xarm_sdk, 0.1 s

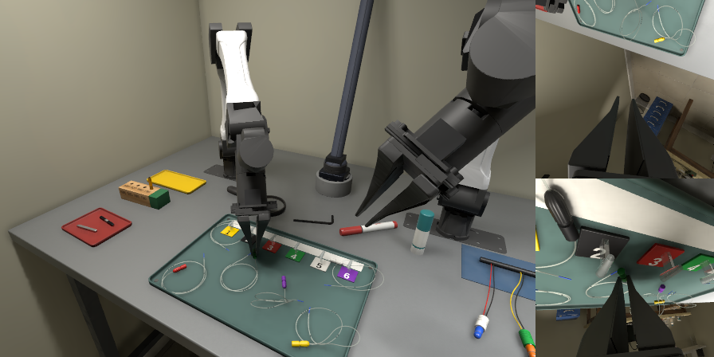R 349 -46 16, 47 33 -82, -57 82 0, 7. L 419 168 210, 44 -56 -70, 30 83 -47, 14. Camera 751 217 422, -77 -44 -46, -49 87 -1
right.set_servo_cartesian([349.4, -45.7, 15.9, 179.9, 35.4, -145.0])
right.set_gripper_position(83)
left.set_servo_cartesian([419.4, 168.3, 210.2, -146.3, 32.2, -180.0])
left.set_gripper_position(159)

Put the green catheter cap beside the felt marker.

right.set_servo_cartesian([348.7, -45.8, 31.1, 180.2, 34.1, -144.9])
right.set_gripper_position(73)
left.set_servo_cartesian([419.2, 168.2, 210.0, -146.2, 32.2, -179.9])
left.set_gripper_position(157)
